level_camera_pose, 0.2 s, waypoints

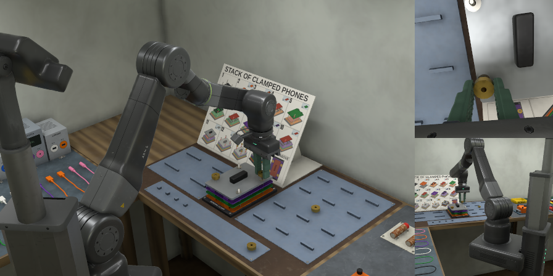R 101 954 1534, 0 100 0, -61 0 79, 24. Camera 1038, -3 47 88, 100 7 0
R525738634500600500439500579024

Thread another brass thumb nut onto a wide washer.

R525740634500600500439500579014
